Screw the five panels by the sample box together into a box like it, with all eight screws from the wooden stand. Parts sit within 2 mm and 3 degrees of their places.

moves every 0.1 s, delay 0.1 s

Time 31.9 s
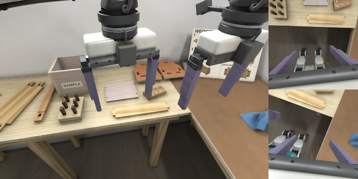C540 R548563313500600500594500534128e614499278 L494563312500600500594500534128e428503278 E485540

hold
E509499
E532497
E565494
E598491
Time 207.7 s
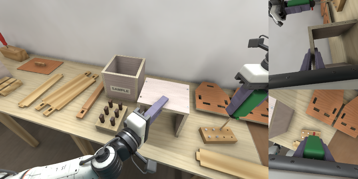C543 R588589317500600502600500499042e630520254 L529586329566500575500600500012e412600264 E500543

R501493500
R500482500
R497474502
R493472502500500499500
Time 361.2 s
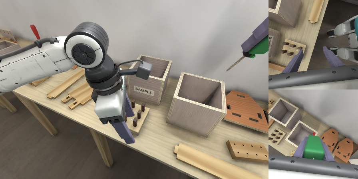C543 R583540334500592539600500499042e627510251 L498589303525597499500499400078e413547300 E500543

B500500579
B500500581
B500500582
B500500583
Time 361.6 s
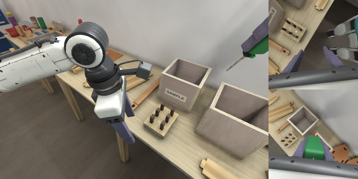C543 R583540334500592539600500499042e626510254 L498589303525597499500499400078e410547297 E500543

B500500583
B500500583
B500500582
B500500581
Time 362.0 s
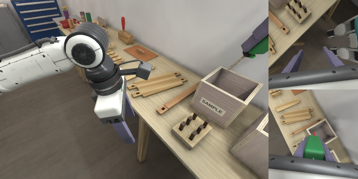C543 R583540334500592539600500499042e627510250 L498589303525597499500499400078e413547300 E500543

B500500579
B500500576
B500500573
B500500570
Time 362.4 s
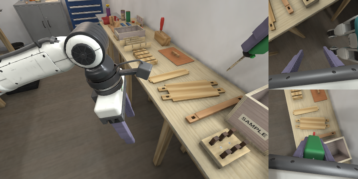C543 R583540334500592539600500499042e627509251 L498589303525597499500499400078e413547300 E500543

B500500567
B500500563
B500500558
B500500552
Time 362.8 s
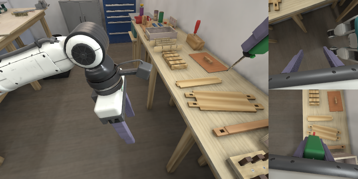C543 R583540334500592539600500499042e626510254 L498589303525597499500499400078e410547297 E500543

R501499499 B500500547
B500500542
B500500537
B500500530
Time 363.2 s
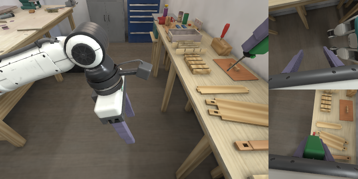C543 R583540334500592539600500499042e626510254 L498589303525597499500499400078e410547297 E500543

L501500500 B500500524
B500500517
R501499499 B500500511
hold
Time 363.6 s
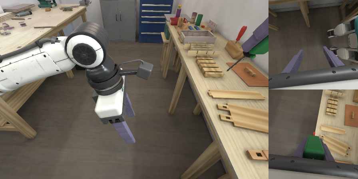C543 R583540334500592539600500499042e626510254 L498589303525597499500499400078e410547297 E500543

B503500501
B508500500
L500500500 B515500500
B522500500
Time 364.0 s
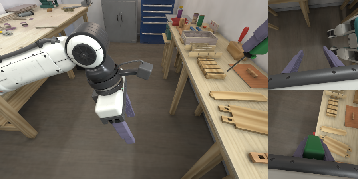C543 R583540333500592539600500499042e626510254 L498589303525597500500500400078e410547297 E500543

B529500500
B535500500
B540500499
B545500499
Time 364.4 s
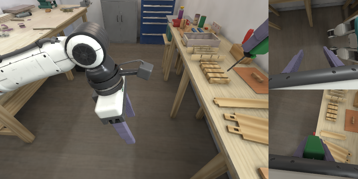C543 R583540333500592539600500499042e626510252 L498589303525597500500500400078e410547295 E500543

B550500500
B554500500
B558500499
B562500499
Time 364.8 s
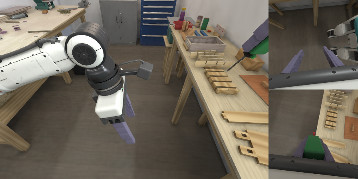C543 R583540333500592539600500499042e626510254 L498589303525597499500500400078e410547297 E500543

B565500499
B567500499
B569500500
B571500500
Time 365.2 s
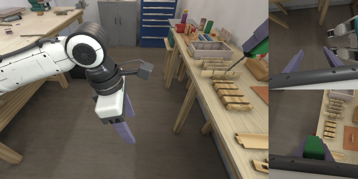C543 R583540333500592539600500499042e626510254 L498589303525597499500499400078e410547297 E500543

B572500499
B571500499
B571500499
B570500499
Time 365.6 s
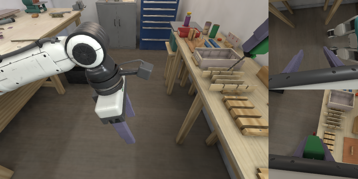C543 R583540333500592539600500499042e626510254 L498589303525597499500499400078e410547297 E500543

B568500499
B565500500
B562500500
B559500499
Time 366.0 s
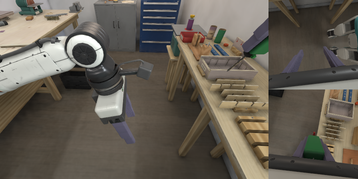C543 R583540333500592539600500499042e626510251 L498589303525597499500499400078e410547294 E500543

B556500499
B551500500
B546500500
B541500499
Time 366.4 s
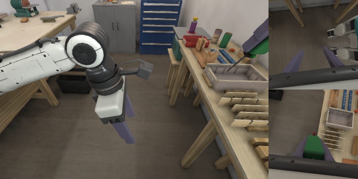C543 R583540333500592539600500499042e626510251 L498589303525597499500499400078e410547294 E500543

B535500499
B529500500
B523500500
B517500500
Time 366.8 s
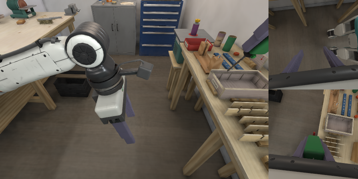C543 R583540333500592539600500499042e626510253 L498589303525597499500499400078e410547296 E500543

B510500500
B505500499
B507500492
B516500480
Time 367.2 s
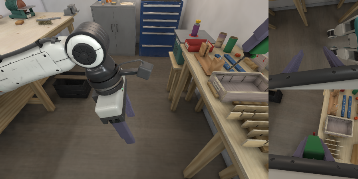C543 R583540333500592539600500499042e626510254 L498589303525597499500499400078e410547297 E500543

R501500501 B527499465
L501501502 B538498452
R502500500 B547498442
L501500501 B553497435
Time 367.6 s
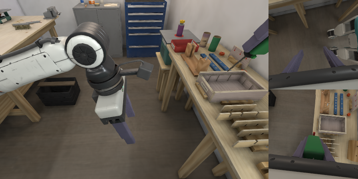C543 R584540333500592539600500499042e625510254 L499589303525597500500500400078e409547293 E500543

B556497430
R501500500 L501500500 B556496429
B555496430
B551497435
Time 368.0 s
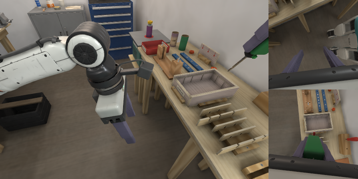C543 R584540333500592539600500499042e625510254 L499589303525597499500499400078e409547292 E500543

B545498443
B536498454
B526498466
R499498499 B516499479
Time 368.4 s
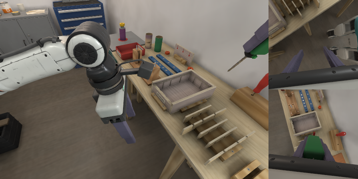C543 R584540333500592539600501499042e627510253 L499589303524597499500499400078e411546297 E500543

hold
R497498499 L498500499
hold
hold
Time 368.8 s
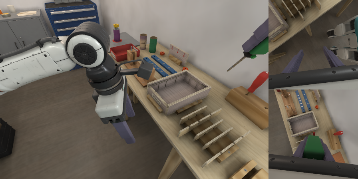C543 R584540333500592539600500499042e626510254 L499589303524597499500499400078e411547297 E500543

hold
hold
hold
R511505500498507501500
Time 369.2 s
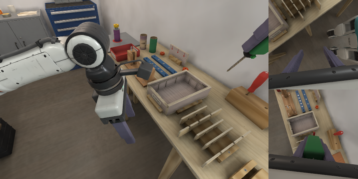C543 R583540333500592539600500499042e626510254 L499589303525597499500499400078e411547297 E500543

R524511501496514503500
R535517501494520504500
R542520501493525505500
R544522501493527505500
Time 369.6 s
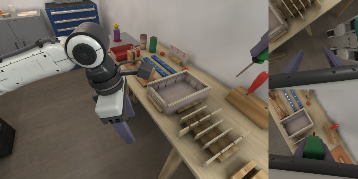C543 R595546334504595532597504475042e627512254 L498589303525597499500499400078e410547297 E500543

R545522501492528505500e502505499
R545522501492528505500e500503502
R544521501492527504500e499504505
R544522501492527504500e498504508
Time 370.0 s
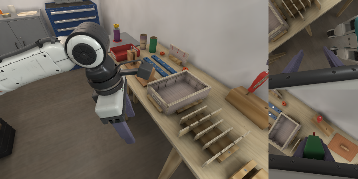C543 R615556334506598518577507437042e629515253 L498589303525597499500499400078e410547297 E500543

R543521502493527504500e496503510
R540520502493526504500e494503513
R536519501494524504500e493502515
R525518501496517503500
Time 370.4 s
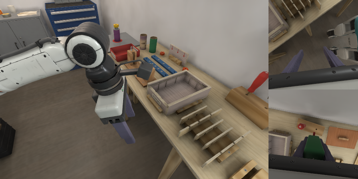C543 R632565334503600505549503413042e627517258 L498589303525597499500499400078e410547297 E500543

R514517501498509501500
R506515501
R502513500500501500500
R500508500
